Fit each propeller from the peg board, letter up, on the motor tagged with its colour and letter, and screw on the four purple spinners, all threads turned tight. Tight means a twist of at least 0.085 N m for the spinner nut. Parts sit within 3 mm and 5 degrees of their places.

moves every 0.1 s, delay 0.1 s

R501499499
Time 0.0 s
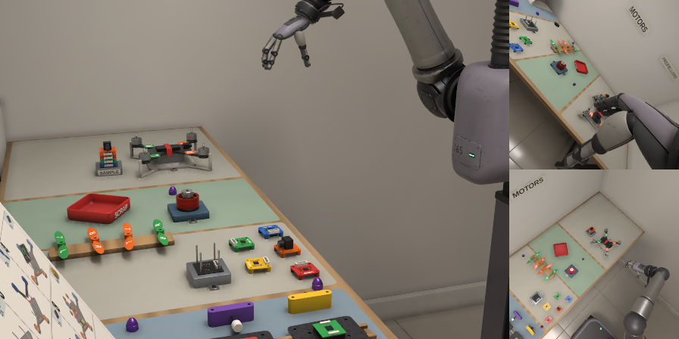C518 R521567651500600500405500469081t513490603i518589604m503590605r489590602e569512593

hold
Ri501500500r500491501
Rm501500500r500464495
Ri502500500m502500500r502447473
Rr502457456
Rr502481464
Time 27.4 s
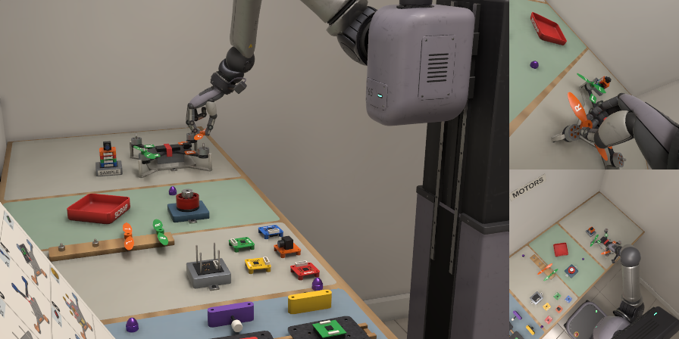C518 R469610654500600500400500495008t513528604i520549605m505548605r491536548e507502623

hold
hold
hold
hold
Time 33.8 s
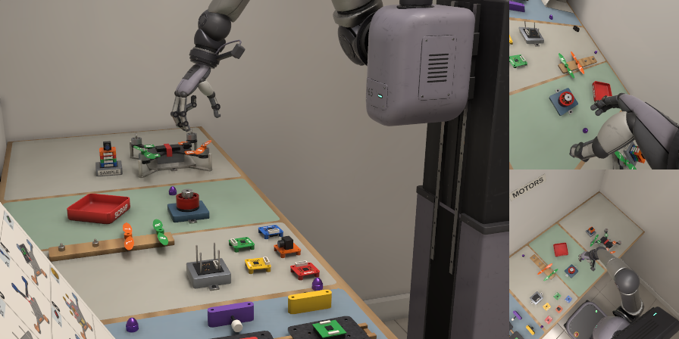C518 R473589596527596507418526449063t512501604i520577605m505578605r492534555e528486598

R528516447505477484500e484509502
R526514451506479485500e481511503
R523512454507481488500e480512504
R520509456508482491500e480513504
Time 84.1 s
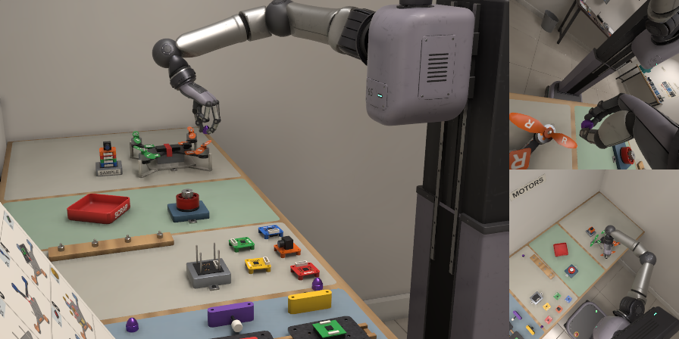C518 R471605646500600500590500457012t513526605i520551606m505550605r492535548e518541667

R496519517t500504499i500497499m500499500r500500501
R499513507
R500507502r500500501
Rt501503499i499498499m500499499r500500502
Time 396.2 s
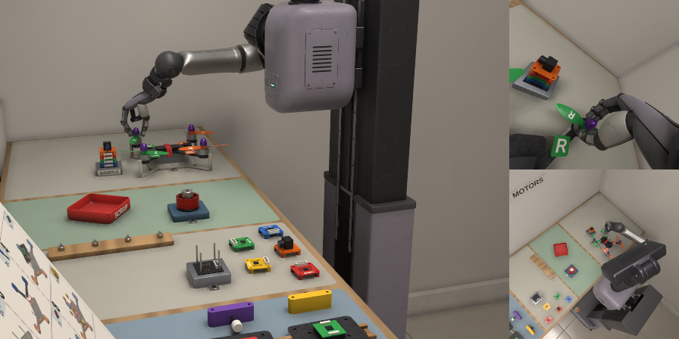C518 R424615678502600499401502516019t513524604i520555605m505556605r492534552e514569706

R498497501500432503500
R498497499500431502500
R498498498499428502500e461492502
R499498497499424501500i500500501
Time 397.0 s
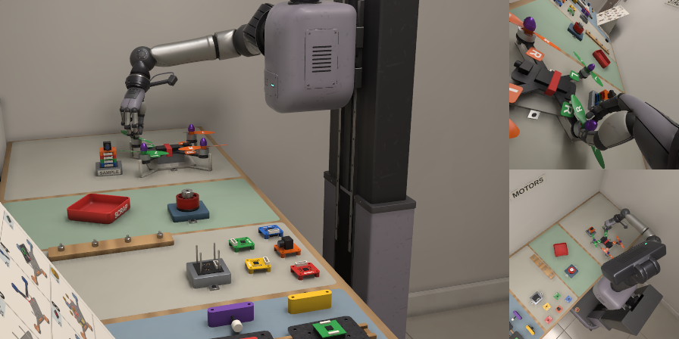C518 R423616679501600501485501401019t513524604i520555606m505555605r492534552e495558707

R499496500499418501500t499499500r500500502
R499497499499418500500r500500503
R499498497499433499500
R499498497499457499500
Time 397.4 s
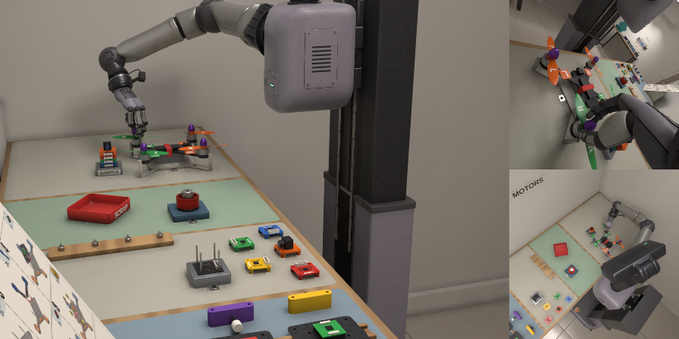C518 R423615679499600501567501426020t513523604i520555605m505556605r492534554e472541698

hold
R501499500
hold
hold
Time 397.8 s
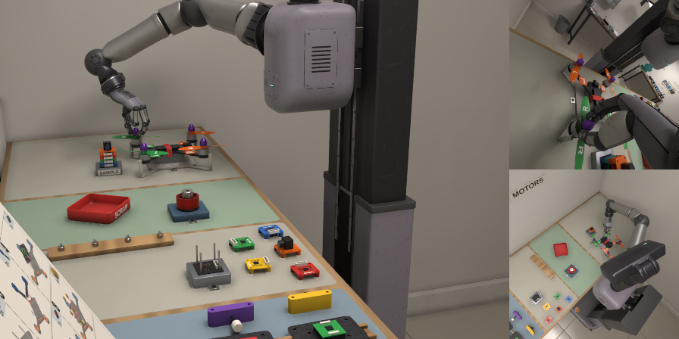C518 R423615679500600500589500455020t512523604i520555605m505556605r492534555e465538693

hold
Re504507504
Re505513506
R501500499e506516507
Re507516507
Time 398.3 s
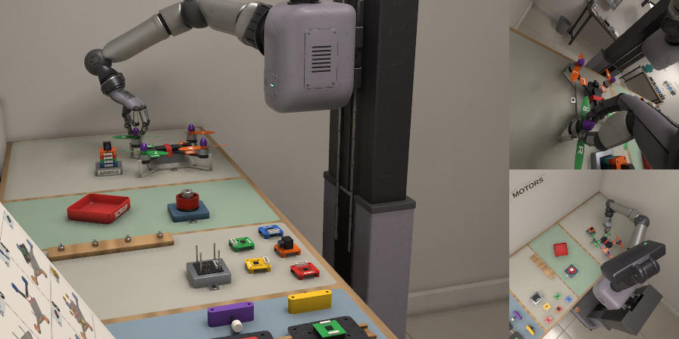C518 R423615679500600500590500456020t512523604i520555605m505556605r492534555e466539694

Re505515506
Re505514505
hold
hold
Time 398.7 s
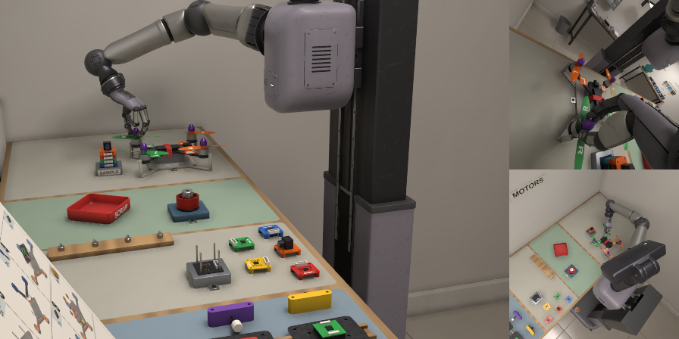C518 R423615679500600500590500456020t512523604i520555605m505556605r492534555e468544695

hold
hold
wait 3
R501498499t500505500i500497500m500495500
hold
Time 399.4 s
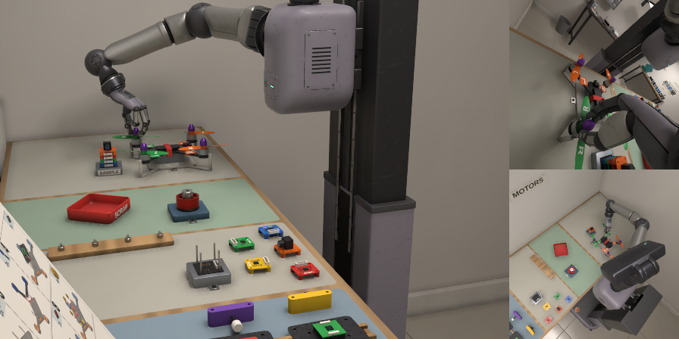C518 R423615679500600500590500456020t512523604i520555605m505556605r492534555e468545696

R500498499500504500500i500497500
R500499499500511500500t500502499i500501500m500500499
R501499499500530500500t501506498i500499500m500498499r500500499
R501499500500549501500t501510497i500497499m500496498r500500497
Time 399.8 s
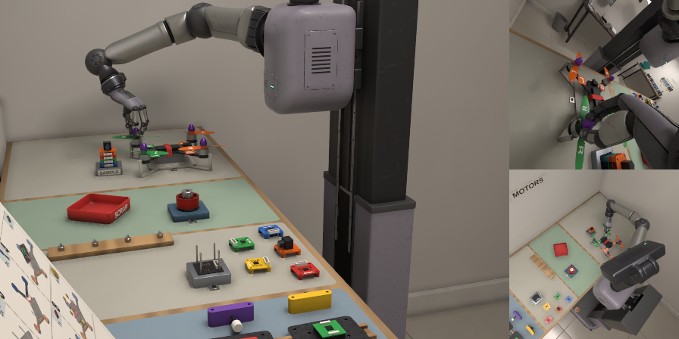C518 R423615679500600500587500450014t513526604i520553605m505552605r492534555e468545696

R502499500500564500500t501510497
R502499500500571500500t502510497i499496499m500496499
R502499499499574500500i499496499r500500498
R502499499499576500500r500500498
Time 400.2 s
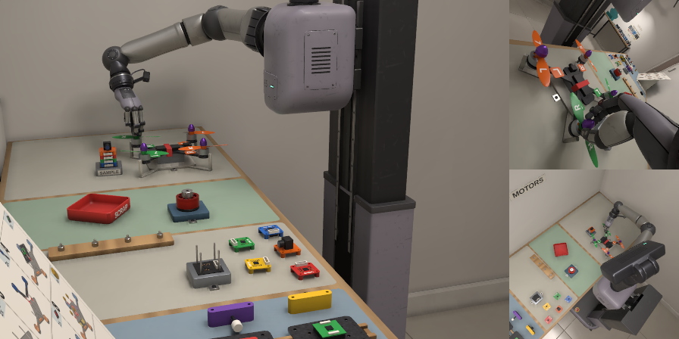C518 R422615679499600501538501408011t511528604i520552605m505550605r492534552e479548702

R502499499499576500500r500500498
R502499499499576500500m500496498r500500498e564515512
R502498499499572501500
R502499499499569501500t504509498r500501498
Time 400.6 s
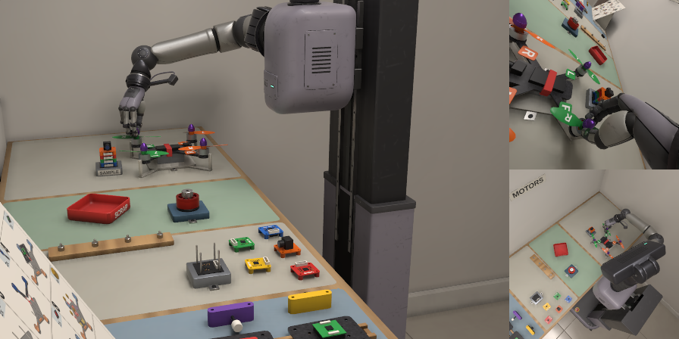C518 R423615679501600502459502409011t511528604i520552605m505550605r492534550e498554709

R502499498499564502500
R502499498499560502500
R502499497499557502500i499494498r500501498e520507499
R501499497499560501500e513524497
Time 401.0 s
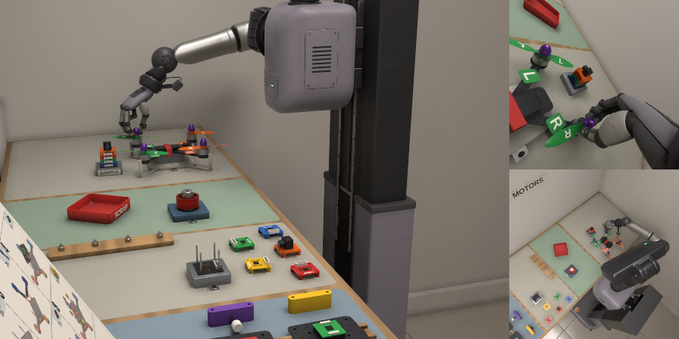C518 R423615679501600501410502457011t512529604i520553605m505551605r492535548e511553710

R500499497500565501500
R500498497500571502500
R499498497501574502500
R499498498501576503500
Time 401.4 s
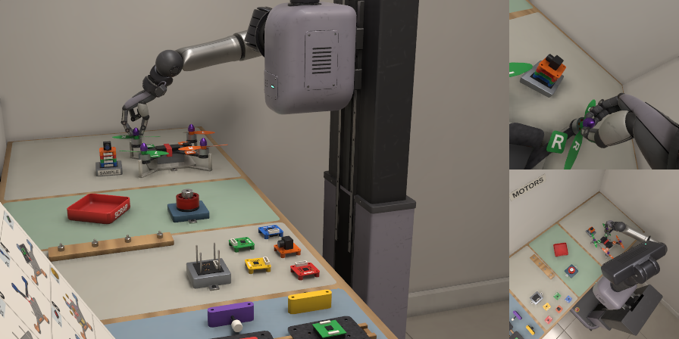C518 R423615679502600499403503524011t512529604i520553605m505551605r492536547e512559709

R499499498502576502500
R499499498502576502500
R499498499503576501500
R499498500503576500500
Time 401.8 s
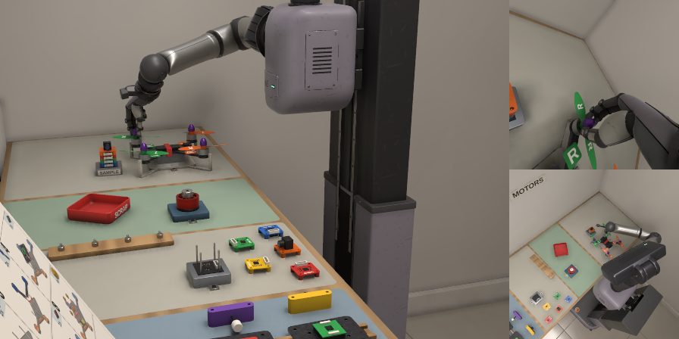C518 R423615678500600498451502587011t512529604i520553605m505551604r492536547e494555707

R499498500503575500500
R499498499502558500500
R499498499502536500500
hold
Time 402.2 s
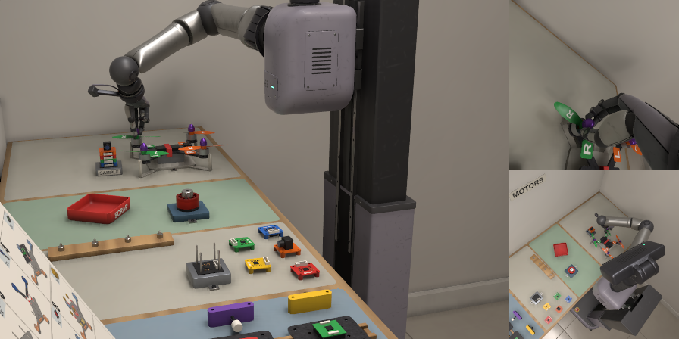C518 R423615678499600499522501598011t512528604i520552605m505550604r492536547e474544699

hold
hold
hold
hold
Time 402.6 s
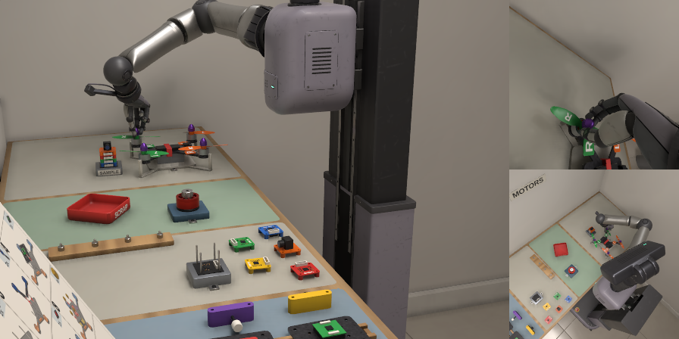C518 R423615678500600500531500595011t512528604i520552605m505550604r492536547e471543698

Rt503506498i500497499m500498499
R500499499500499500500t500501500i500499500m500499500
R500499499500494500500t500499500i500501500m500501500
R500499499500485500500t500498500i500503500m500503500
R500499500500465500500t500498500
R500500500500445500500
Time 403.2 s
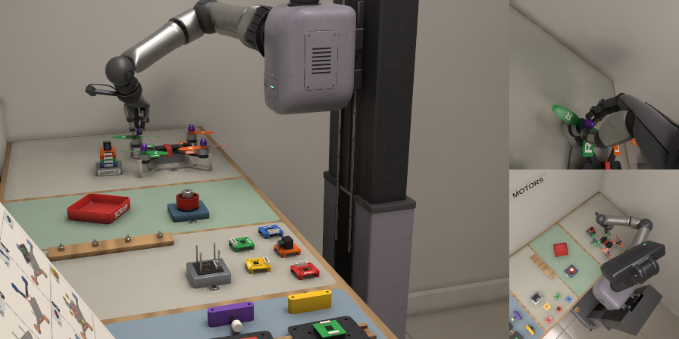C518 R423615678500600500522500598015t512526604i520554605m505552605r492536547e472543698

R501500499500430500500i500499500
R502499498500423500500i500498500
R502498498501421501500
R501498499502420502500t501499500m500501500r500499501
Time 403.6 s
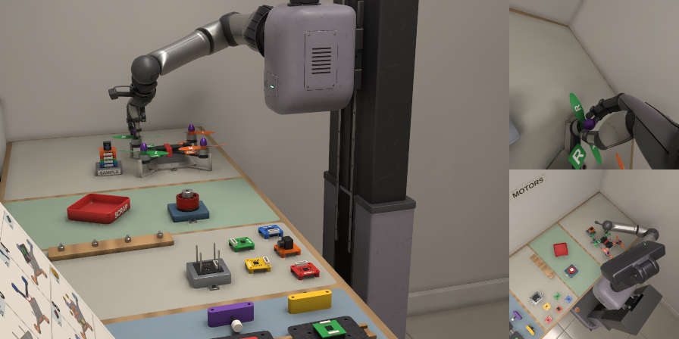C518 R423616678501600498452503588017t512524605i520554605m505553605r492536547e487552706

R501498500502421502500
R501498501502422502500
R500497501502427502500e534489502
R499497501501432503500
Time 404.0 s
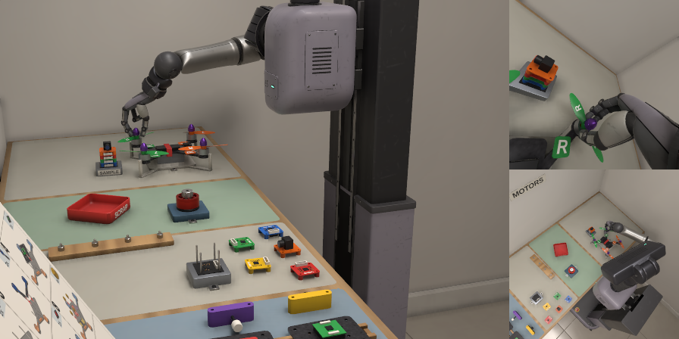C518 R424616678503600499402503521019t512523605i520554605m505555605r492535547e511562708

R499497501500437503500
R498497500500440503500i499499500m500498500
R498497500499440502500m500498499
R498498499499437501500m500498499
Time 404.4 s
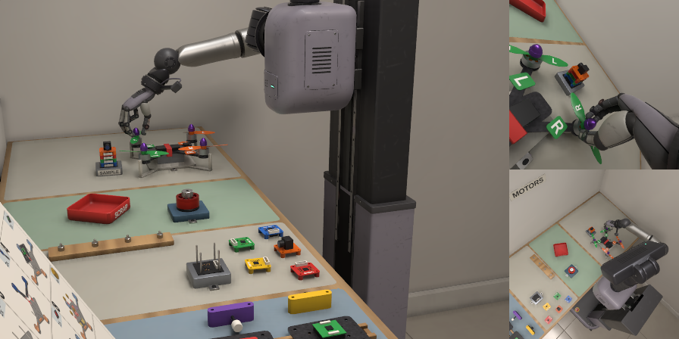C518 R423615679501600501411502454018t512523605i520554605m505555605r492535547e514557709

R499498498499430501500m500498499
R500498497499424501500i500498499
R500497498498420501500
R499497498498419501500
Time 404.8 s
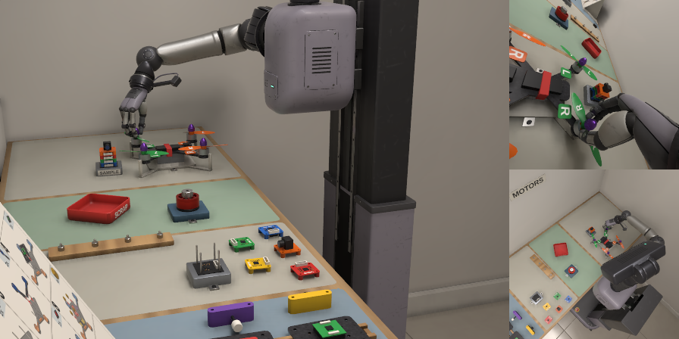C518 R423616679501600502476502403017t512524605i519553604m505554604r492535547e497554708

R499497499498419501500
R499497498499419501500i500501500
R500497498499419500500
R500497498500433499500m500500501
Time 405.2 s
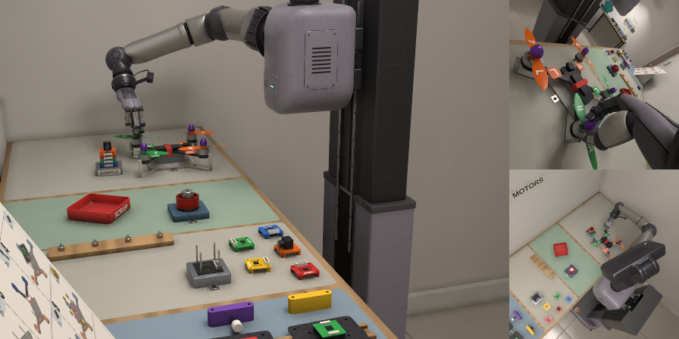C518 R423615679499600501550501414017t512524605i519553604m505553604r492535547e480548703

R500498499500456499500m500501501
Ri500501501r500500503
Rm500502500r500499505
Ri500501501r500498505
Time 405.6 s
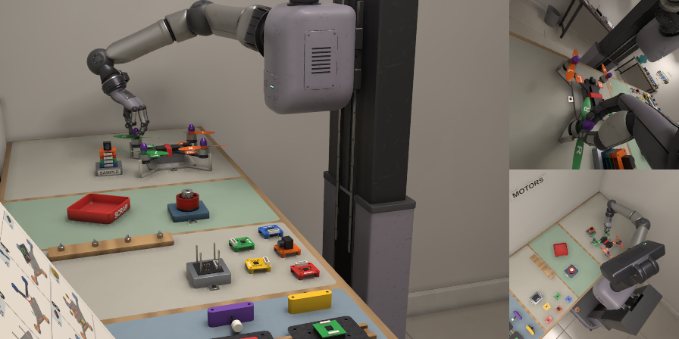C518 R423615679500600500585500447018t512523605i519554605m505554605r492535549e469544696

R501499499500499500500r500499504
Rr500500503
hold
R500499499t500504500i500496500m500496500r500500502
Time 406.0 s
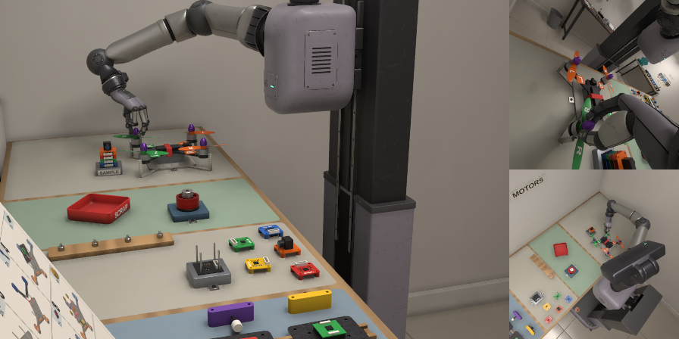C518 R423615679500600500586500448019t512524605i519555606m505555605r492534554e469544696

Rr500500501
R500499499500502500500t500501500i500499500m500500501
R500499499500506500500t501505499i500498499m500500499r500500499
R501499499500521500500t501509497i500496498m500498498r500500497
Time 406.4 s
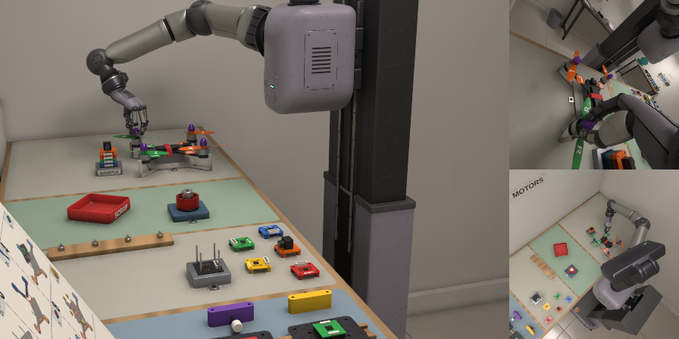C518 R423615679500600500585500448015t512525605i520552606m505553605r492534556e468544696

R501499499500543501500t501511496i500495498m500496498
R501499499500562501500t501508498m500498500
R502499499500574500500t501508498m500498500r500500498
R502499499499579500500t502506499r500500498
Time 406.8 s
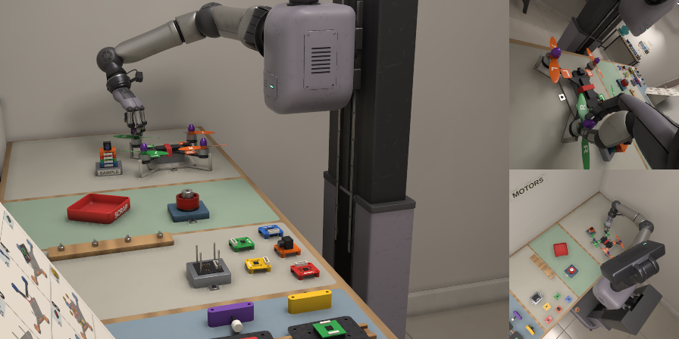C518 R423615679499600501553501416011t512528604i520551605m505552604r492534553e475546700

R501499499499581500500t502507498i499496499r500500498
R501499499499581500500t503508498m500497499r500500498
R501499499499580501500t503509497i499496499r500500498
R501498499499576501500t503510497i499495499m500496499r500500498
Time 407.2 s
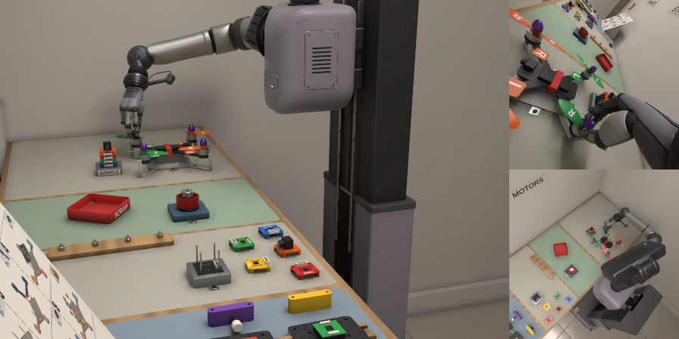C518 R423615679501600502470502405011t512528604i520551605m505552604r492534550e496555708

R501498499499571502500r500501498
R500498498499565502500m500496498
R500499498499563502500e525512497
R500499498499562502500e517532492
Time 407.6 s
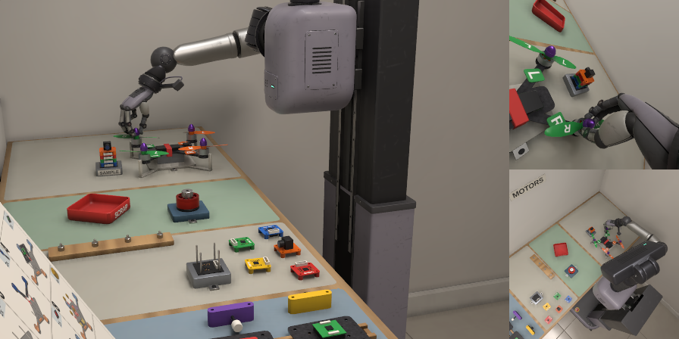C518 R423615679501600501412501452011t512529604i521552605m505552605r492535548e512558709

R500499498499565501500t503508498i498494498r500501499e505538491
R499499498500571501500
R499499498501577501500
R499499498501581501500
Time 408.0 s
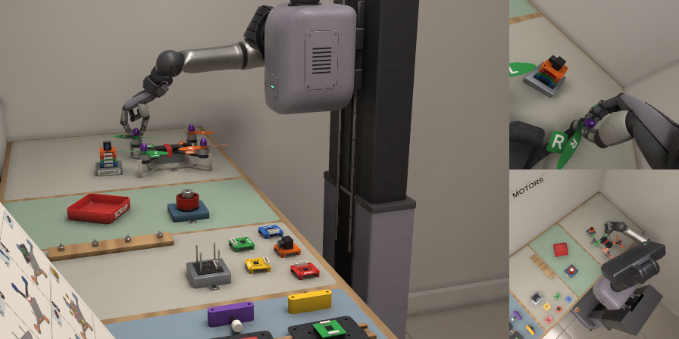C518 R423615679502600499402502521011t512529604i520552605m505553604r492536547e515567707

R499499498502581501500
R499499499502576501500
R501498502504572500500
R502497504504572499500t501505498
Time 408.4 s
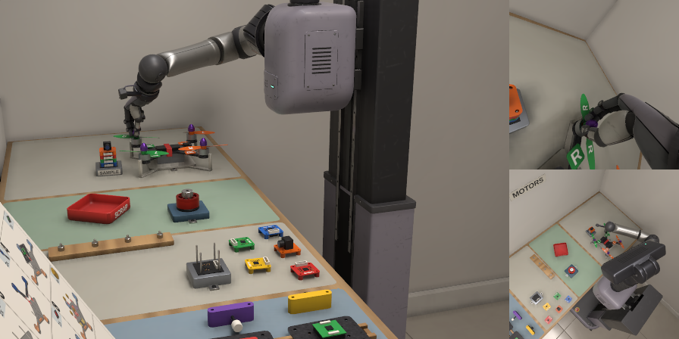C518 R422616677500600496458503591009t514532603i519549605m505556605r492536547e488555706

R503497505504575499500i500497499m500491497
R503497502503562499500t499505498m499489496
R503497500502540499500m499492497
R503497499501520499500
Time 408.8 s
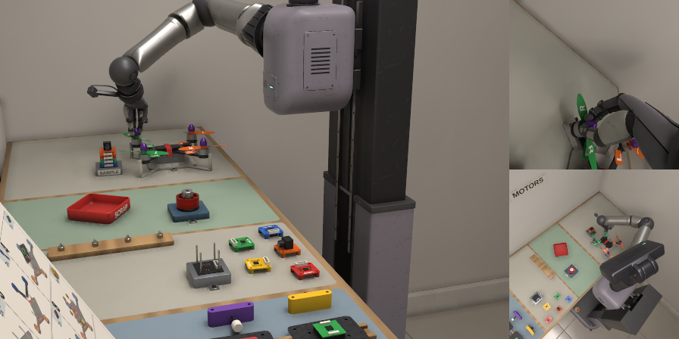C518 R422616679499600499520501598009t516529604i520549604m505553604r492536547e472538698

Rt497507498
hold
hold
Rt496507498m500494498
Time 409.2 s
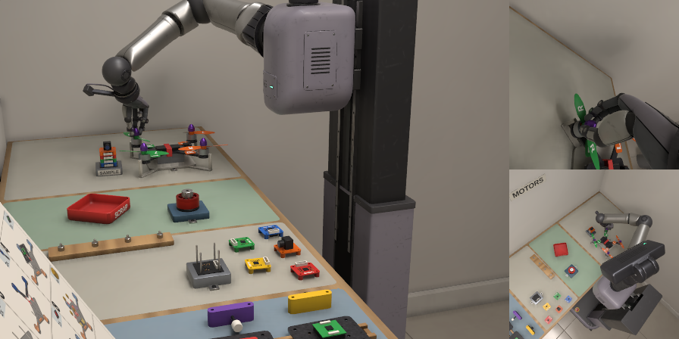C518 R422615679499600499531501595009t516529604i520549604m505553604r492536547e468536695

R504498499501498499500t498503499i500499500m500497499
R504498499501493499500t500499500i500501500m500500499
R504498499501486499500t500498500i500502500m500502500
R503498500501469500500t500497500i500502500m500503500
R502498501501453500500m500502500
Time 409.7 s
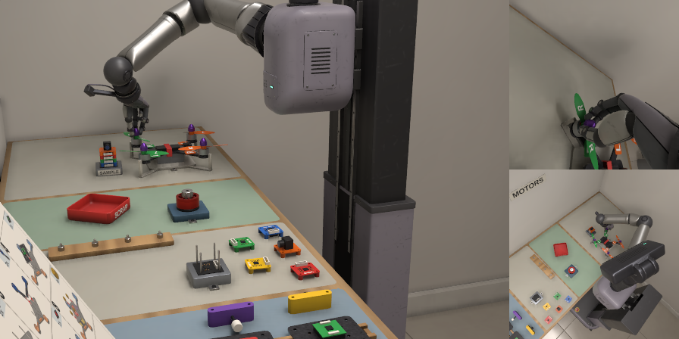C518 R422615678500600500526501597012t516527604i520551605m505554604r492536547e469536696

R501499498500442500500m500499500e558562535
R501500496500438500500e570581529
R501500497500437500500t499501500e576580519
R501498500502433501500
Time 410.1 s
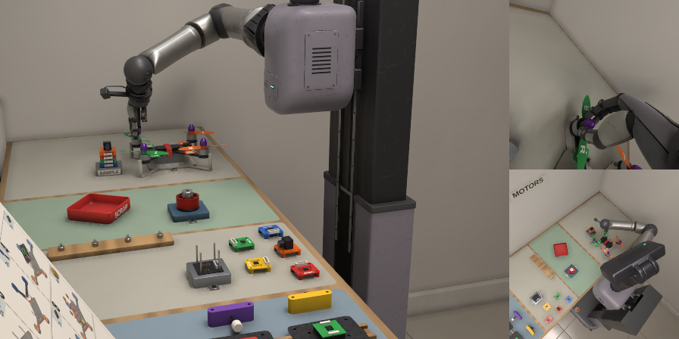C518 R423616678500600498471502596016t516525604i521553605m505554605r492536547e484550705

R501497502502428502500i499499499
R501497503502424502500i499499499
R501498503502423502500m500497499
R501498503502426503500m500496499
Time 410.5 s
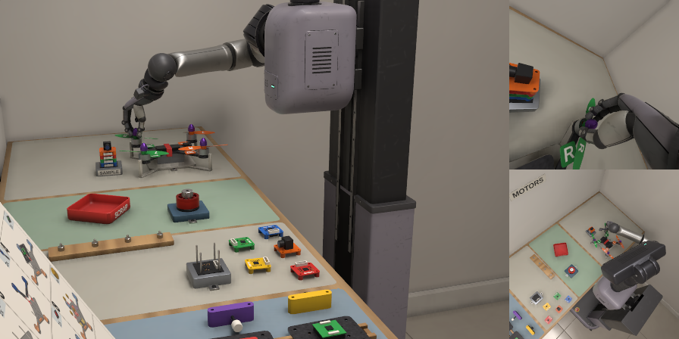C518 R423616678502600498413503550016t516526604i520552604m504556605r492536547e507567707

R500497503501430503500e518487503
R499497502500433503500m500497499
R498497501500434502500i500499500
R498497499499433502500e475494502
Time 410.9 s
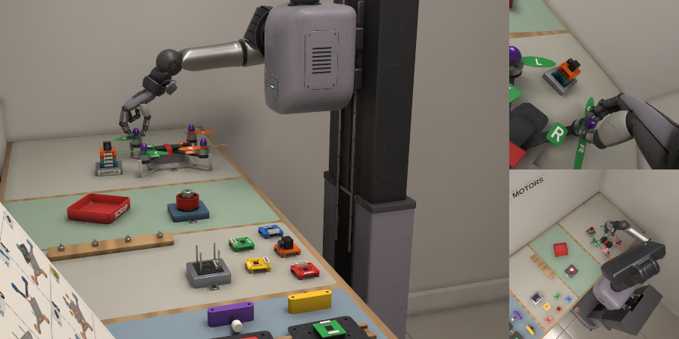C518 R424616679502600500403502475015t516526604i520553604m504554605r492536547e516564708

R499498499499429502500
R499498498498424501500i500498500
R500497498498421501500i500498500
R499497498498419501500i500498500m501499499
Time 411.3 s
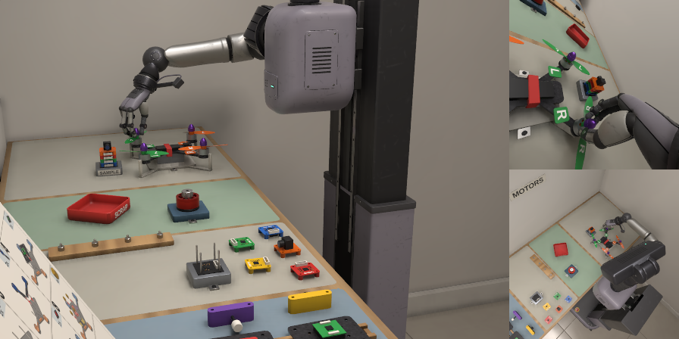C518 R423616679501600501446502416015t516526604i520553605m504553604r492536547e505561708

R499496499499419501500
R499496499499419501500i500501500
R499496499499420501500i500501500
R499497498499423500500
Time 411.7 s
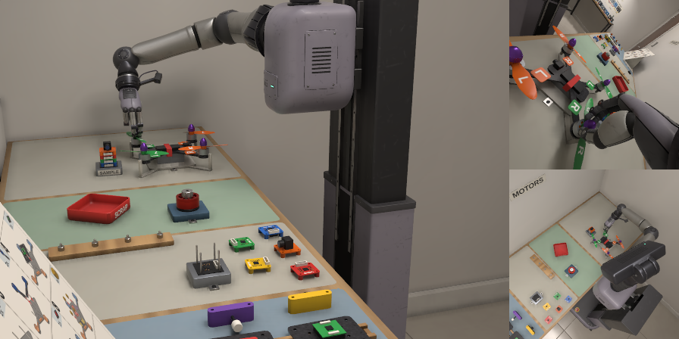C518 R423616679500600501530501405014t516526604i520552605m505553604r492536547e483549704

R500498498499444500500
R500499498499467499500m499500501
Rm499501501
R501499500500495500500
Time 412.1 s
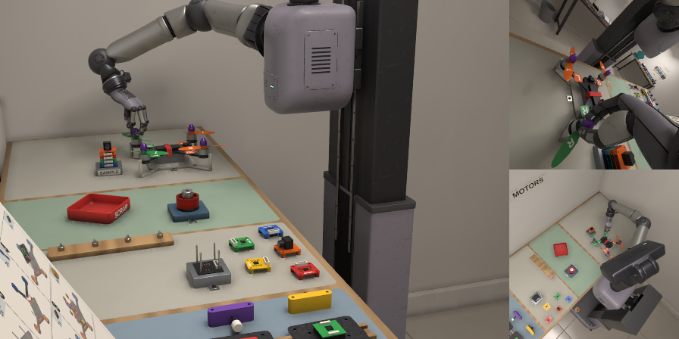C518 R423615679500600500583500445014t516525604i520553605m505552604r492536547e468541695

Rt500501499
R501499499
Rt497501500i500498501m501498501r500498509
Rt497502500i499500500m501500500r500498508
